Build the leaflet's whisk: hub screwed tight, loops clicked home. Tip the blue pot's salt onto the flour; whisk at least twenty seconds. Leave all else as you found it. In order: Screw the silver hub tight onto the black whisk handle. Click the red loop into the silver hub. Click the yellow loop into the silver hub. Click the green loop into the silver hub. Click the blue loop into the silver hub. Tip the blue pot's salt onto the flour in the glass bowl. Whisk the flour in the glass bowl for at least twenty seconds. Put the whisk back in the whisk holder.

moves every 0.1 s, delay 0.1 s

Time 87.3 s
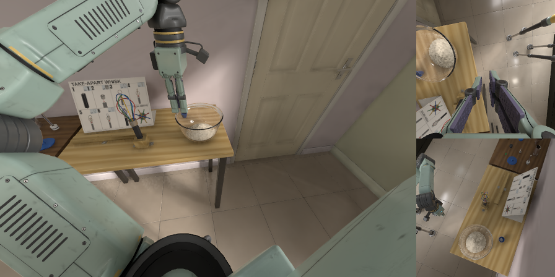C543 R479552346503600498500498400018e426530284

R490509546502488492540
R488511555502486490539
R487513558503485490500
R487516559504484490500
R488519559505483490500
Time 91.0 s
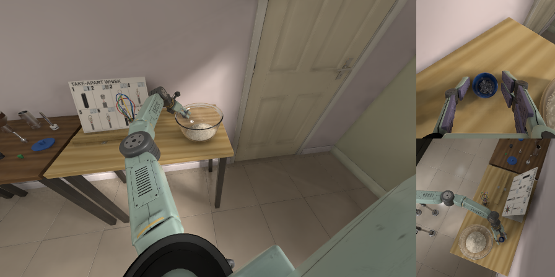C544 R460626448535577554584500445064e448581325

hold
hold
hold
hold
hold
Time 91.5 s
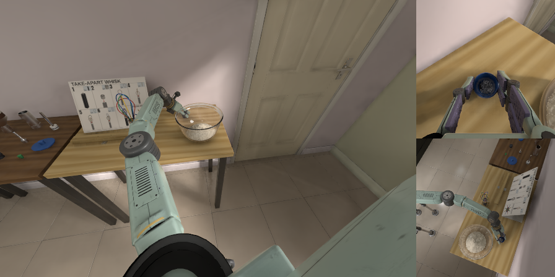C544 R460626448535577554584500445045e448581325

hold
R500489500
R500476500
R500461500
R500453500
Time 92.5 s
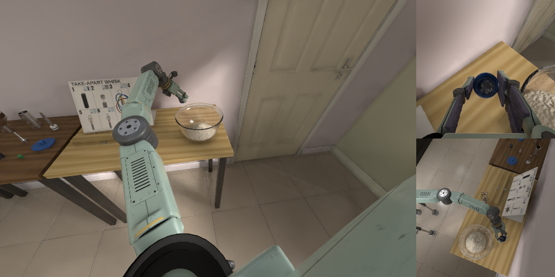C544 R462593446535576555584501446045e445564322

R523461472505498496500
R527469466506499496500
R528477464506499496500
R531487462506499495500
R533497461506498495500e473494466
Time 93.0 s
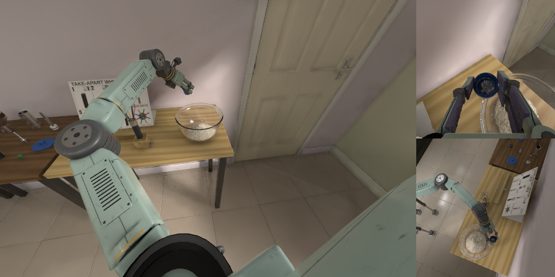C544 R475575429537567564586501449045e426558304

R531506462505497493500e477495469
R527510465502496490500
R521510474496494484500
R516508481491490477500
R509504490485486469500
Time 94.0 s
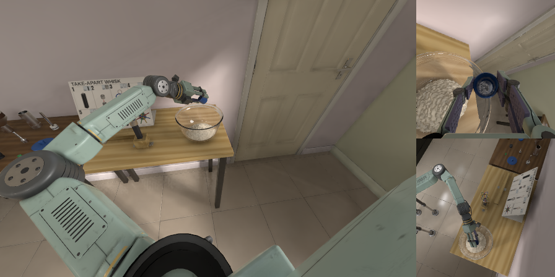C544 R491579410559547566560420503045e414568290

R500499500479483462500
R500499500480484464500
R500499500482485466500
R500499500482486467500
R500499501483486468500
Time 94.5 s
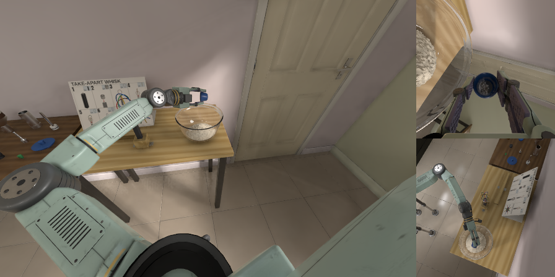C544 R491579410564529571492411544045e412570286

R500499500483486468500
R500499500483486468500
R499499500482486467500
R499500500482486468500
R499500500483486470500
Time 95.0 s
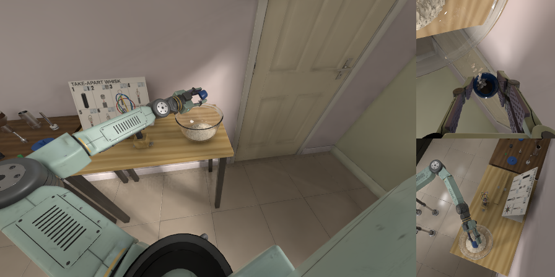C544 R491578410558516580434451557045e412557282

R500500501485488473500
R500500501487490477500
R500500500491493484500
R500499500494495490500
R500499500497497494500
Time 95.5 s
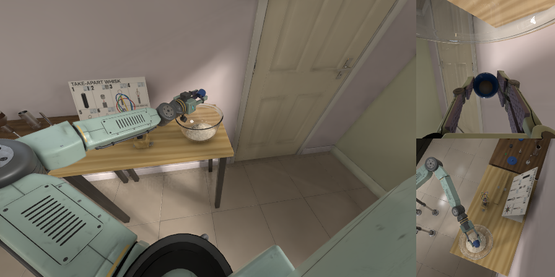C544 R491578410548514587413496549045e415548282

hold
hold
hold
hold
hold
hold
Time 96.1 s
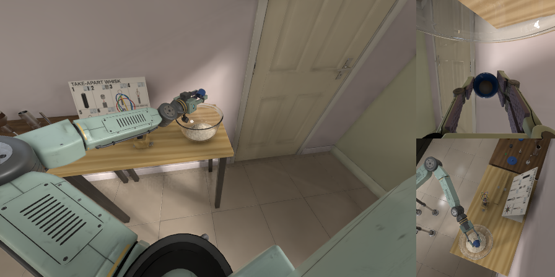C544 R491578410547513587412500548045e416548282

R500500500503503506500
R501500500507506513500
R501500499512509521500
R501500499516513528500
R500500499519516535500
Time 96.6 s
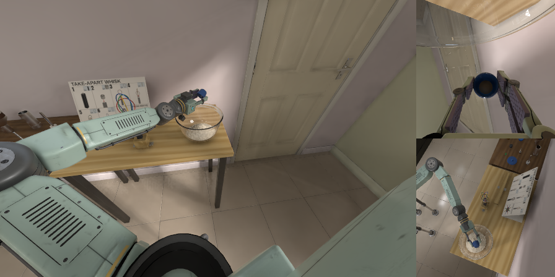C544 R491578410554515583424467556045e413554282

R500500500522518541500e492541504
R500500500524519544500
R500501500525520544500
R500501499525520544500
R501502499525520545500
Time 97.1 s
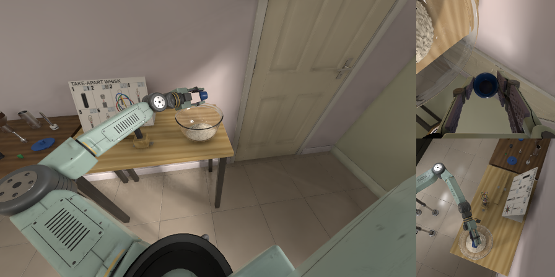C544 R491578410565530570495410542045e412573286

R500501499524520545500
R500500500525520546500
R500500500525520545500
R500501500524519544500
R499501500523518542500
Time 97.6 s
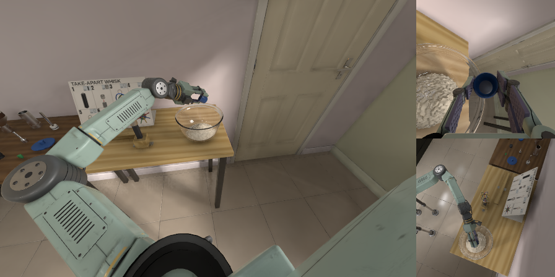C544 R491579410555550566573433490045e415566291

R499500501521517539500
R496498504518516534500
R493497508514514529500
R487494516509511522500
R481491523505508518500
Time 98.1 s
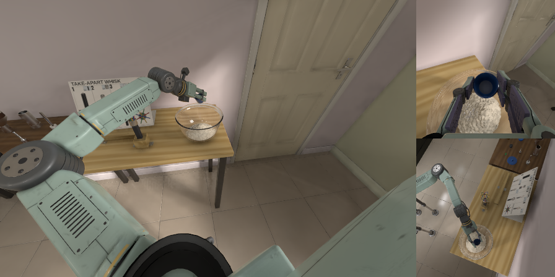C544 R487578414541559569589491455045e418559294

R476490530500505511500
R472492535496503507500
R470500537495502504500
R470508537495502504500
R471517536494501504500
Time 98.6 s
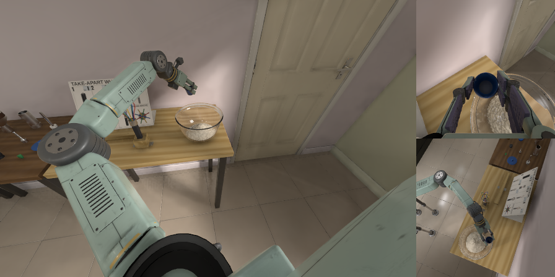C544 R473576432538568562585500448045e430559309

R473525533494501504500
R477531529496501504500
R480534524497501503500
R486534518497500503500
R490533512
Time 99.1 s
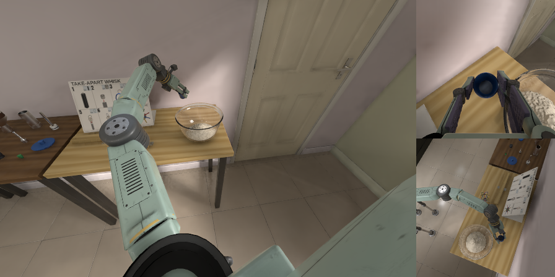C544 R462592446536576555584500445045e448565324

R494532508499499501500
R495533505499500501500
R498534503
R500534500
R500533499
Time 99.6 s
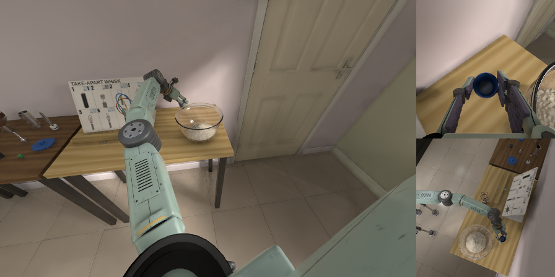C544 R460610448535577554584500445045e450573326

R499532500
R500530500
R500525500
R500518500
R500510500
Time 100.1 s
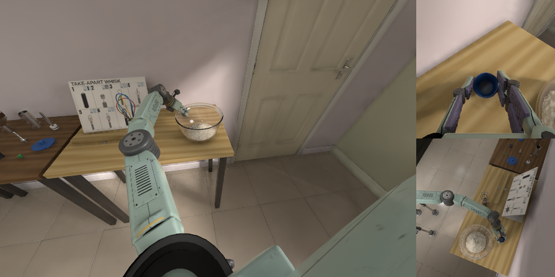C544 R460625448535577554584500445045e448580325

R500504500
R500501500500500500517
hold
hold
hold
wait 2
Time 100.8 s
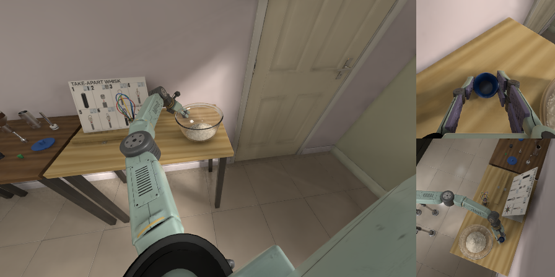C544 R460626448535577554584500445046e448581325

hold
hold
hold
hold
R500489500
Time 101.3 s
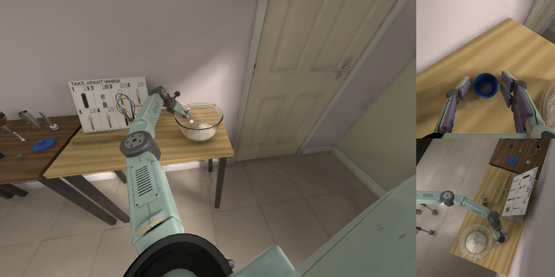C544 R460626448535577554584500445062e448581325

R500477500
R500463499
R500456499
R500451500
R501450500500499499478
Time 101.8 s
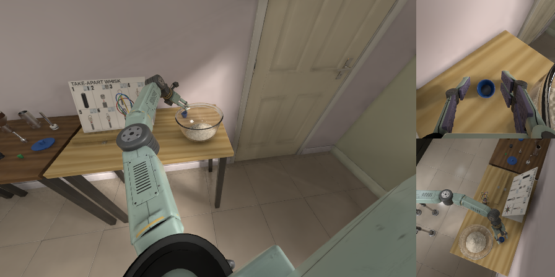C544 R460606448535577554584500445062e450571326

R504453496500496496500
R507456492499492491500
R511466486499486484500
R516475481499481479500
R517481474499479474500
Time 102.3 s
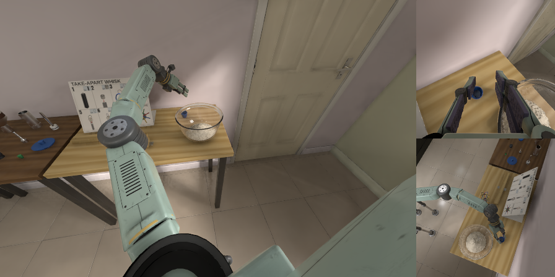C544 R464586442539570560591481463040e438564317

R518481467500479468500
R517482461501478463500
R514484453502479456500
R512486445503481449500
R506489442504485447500
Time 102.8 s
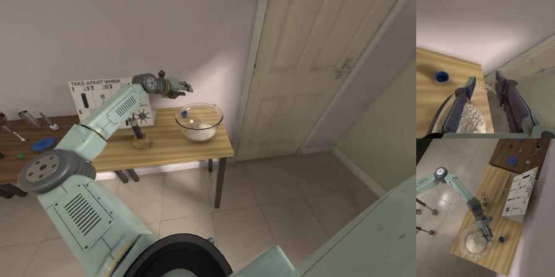C544 R472577420549535579563423495040e412572288

R501492441505489446500
R495496440506494445500
R489500442507497446500
R486504455505498456500
R488505470503500470500
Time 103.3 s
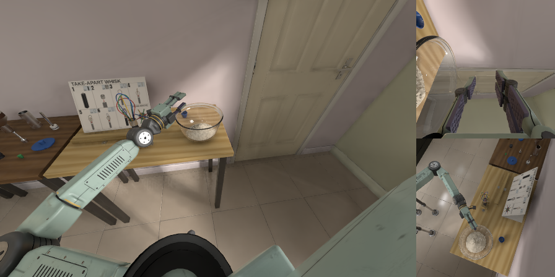C544 R469576391546481587477403491040e406601255

R489505476502501476500
R487506477502501477500e542580480
R480510474501501474500e549572476
R468518469499501467500
R457524468495499463500
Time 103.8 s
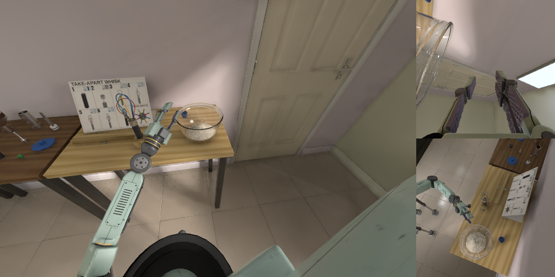C544 R458581376531460586433426490040e429642241

R451528474490497464500
R447531483485496467500
R445534492481493469500
R444536497479491471500
R448534501479490474500
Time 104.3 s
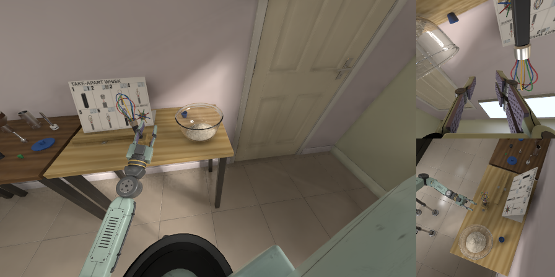C544 R431598368500475597403476494040e422628220

R454529507480490478500
R464522516485492484500
R476514524491495490500
R487506530495497495500
R494501529
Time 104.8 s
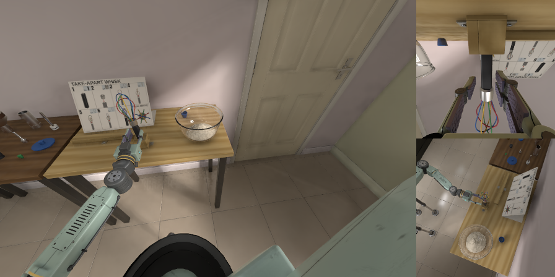C544 R414608377485500599401500485040e409605228

R496499524
R498500515
hold
R500500501
hold
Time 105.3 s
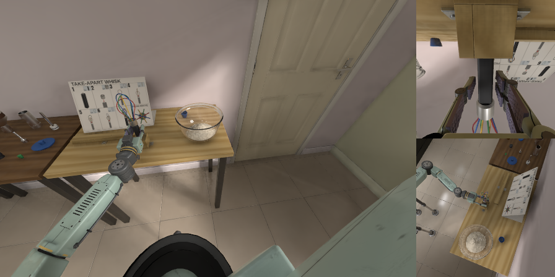C544 R413608384484500599401500484040e407605235

hold
R500500500500500500460
hold
hold
hold
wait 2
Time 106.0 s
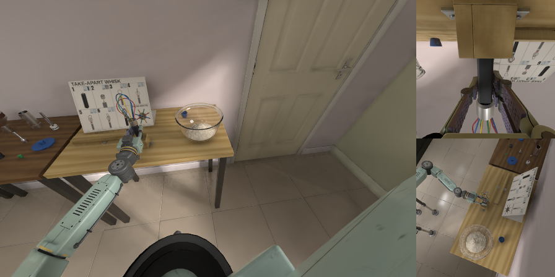C544 R413608384484500599401500484023e407605235

hold
hold
hold
hold
R501490500
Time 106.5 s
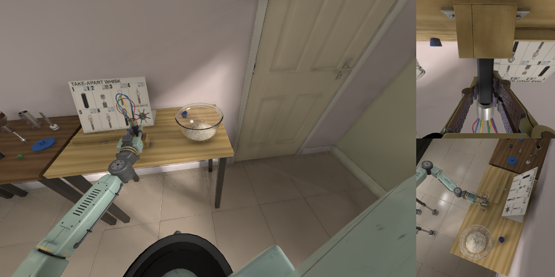C544 R413608384484500599401500484022e407605235

R501479500
R500470500e492469502
R500467500500500501500e493466503
R502470501500500505500e494467502
R503477501499500511500
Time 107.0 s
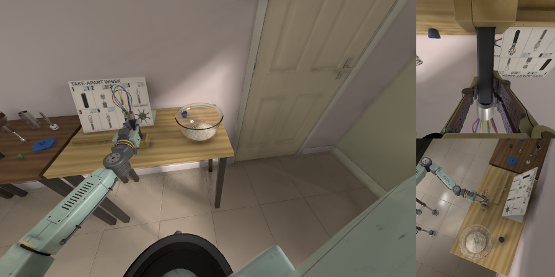C544 R413595384484500599401499484022e404590236

R505485502497500520500
R508489502496500529500
R511490503494500538500e499456511
R512490504493500544500e502443515
R513490504492500546500
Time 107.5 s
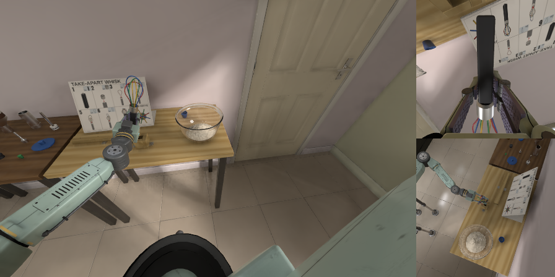C544 R417588386484500599415450486022e403569240

R513489504492500547500
R515487505492500548500e511453518
R518487506493500546500e508473515
R524484508493500546500e506483516
R531481510493500547500e507483519
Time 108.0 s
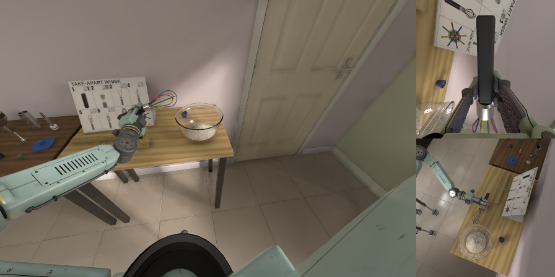C544 R425582388485500599484401498022e408548249

R541477512493500547500e512475526
R547476514493500545500e515473530
R551478516493500543500e517476535
R553482517494500542500e517483539
R555487518494500539500e515492542
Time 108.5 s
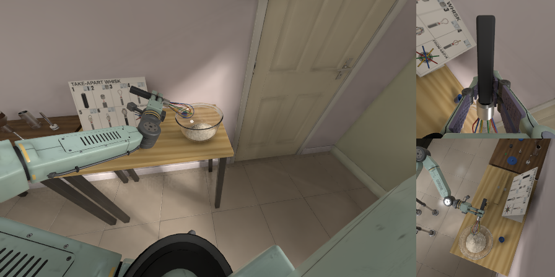C544 R449570396484500599563423510022e416535266

R555493518495500536500e515500545
R556496518495500534500e517504547
R554499517495500532500e518507546
R547499514495500528500e517508539
R538500511496501523500e515510532
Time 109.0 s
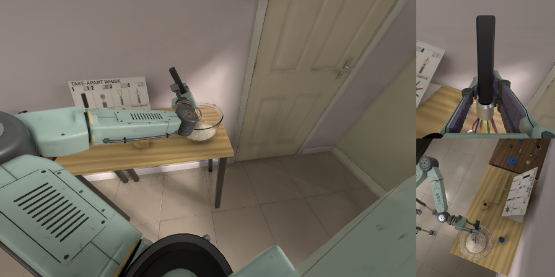C544 R478568405484500599596476515022e425537290

R528500509497501517500e509512524
R518500506499500511500e505512517
R509500503e501508508
R503499500500500502500e500503502
hold
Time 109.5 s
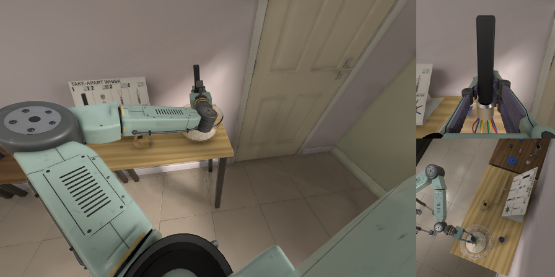C544 R489568409484500599599499516022e428541298

hold
R500500500
hold
R500501500
R500508500e495514503
R501517500e491528507
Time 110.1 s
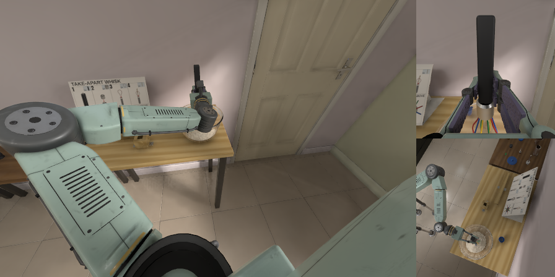C544 R489569409484500599599500516022e427543298

R504526501e495529511
R509531501
R514530502
R516526500
R506515487499500500500
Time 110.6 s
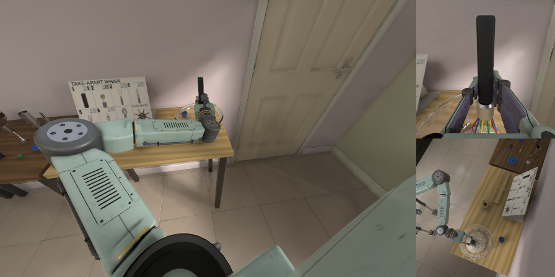C544 R494583409484499599599500516022e428556306

R493505475
R477499481
R467499496
R471500517
R482500530e501500502
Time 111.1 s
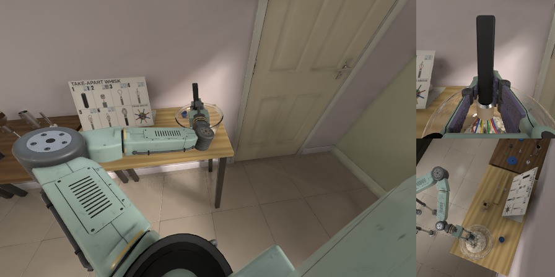C544 R483585405484501599599500516022e421556297

R504499534
R523499527
R535500509
R536500489
R523499471
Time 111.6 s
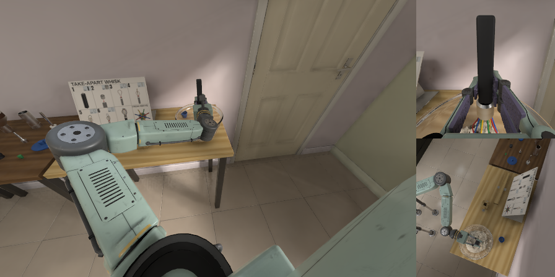C544 R493585413484500599599500516022e429558308

R504499462
R480500469e481493475
R465500483e477492468
R462500506e482495474
R470499526e493499490
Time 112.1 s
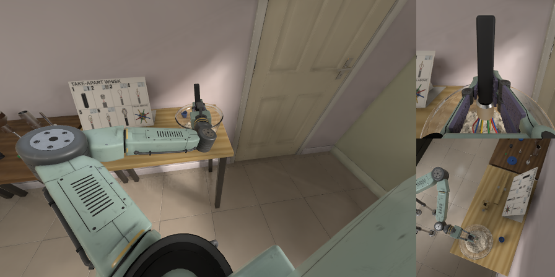C543 R484585403485500599599500515022e421555297

R491499538
R513500538
R533500522
R542500502
R535499477
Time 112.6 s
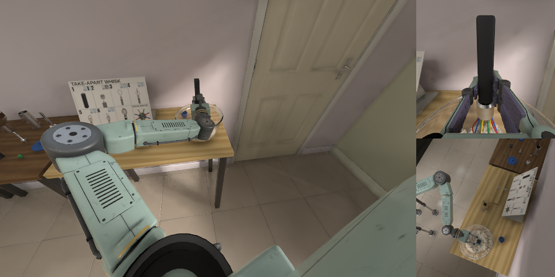C544 R492585416484500599599500516022e429558308

R519500461e500495498
R492499460e484493480
R471500469e475492468
R460500493e477493468
R460500516
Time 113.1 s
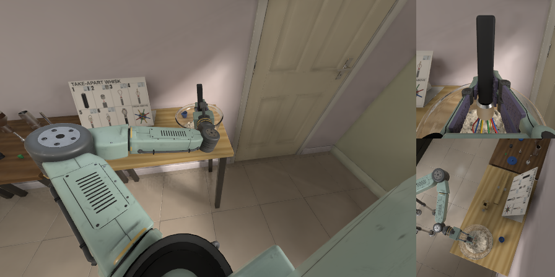C543 R487585401485500599599500515022e422555298

R478500534
R499500541
R524500531
R539499514
R540499490
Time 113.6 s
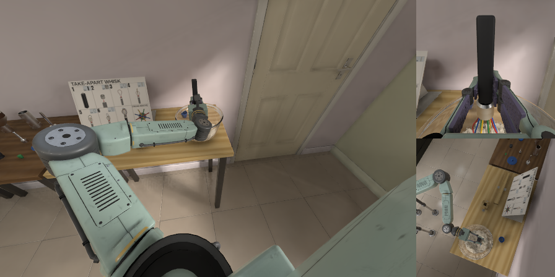C544 R489585416484500599599500516022e428557306

R529500471e508496507
R505500462
R483499466
R467499482
R462499502
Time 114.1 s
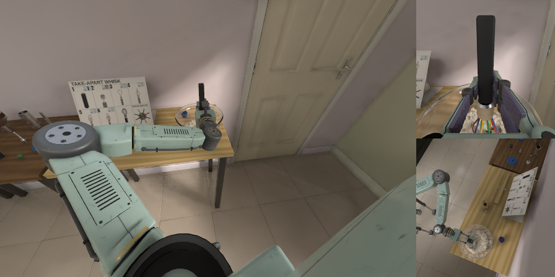C544 R489585402484500599599500516022e424555300

R471500522
R488500534e505502508
R510500533e515504522
R527500523e520504527
R534500503e519503523
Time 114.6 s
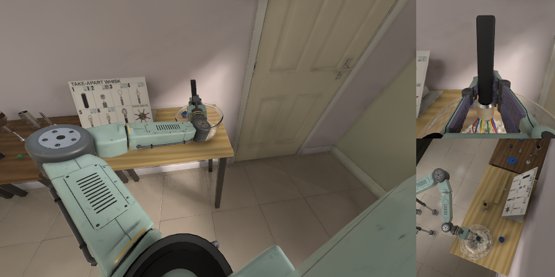C544 R487585415484500599599500516022e427557304

R532499487e514499515
R520499486
hold
hold
hold
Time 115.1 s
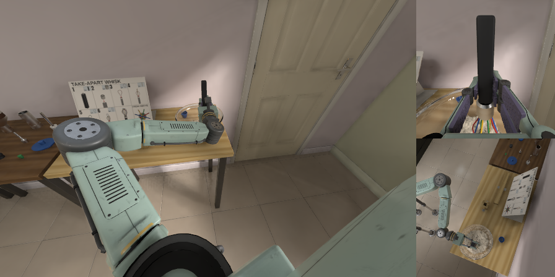C544 R496585411484500599599500516022e430557308

hold
R496499484
R491499470
R478499474
R468500490
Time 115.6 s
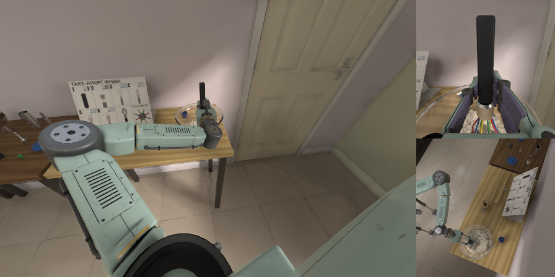C543 R491585403484500599599500516022e425556302

R469500510
R479500525e497500496
R497500532e510501513
R515500530e518504524
R530499515e520504526
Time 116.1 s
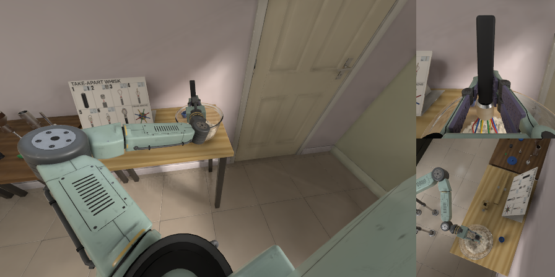C544 R485585414484500599599500516022e425556302

R536499497e519502522
R527499477e508498508
R511500466e496496494
R488500468e484495480
R472499477e478494471
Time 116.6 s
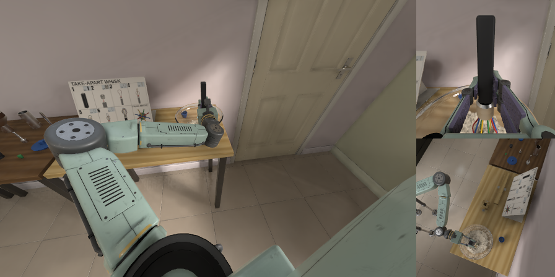C544 R493585404485500599599500515022e427555304

R463499498e480497473
R466500518e488500484
R483501534e502503504
R504500538e514506521
R527499527e522506530
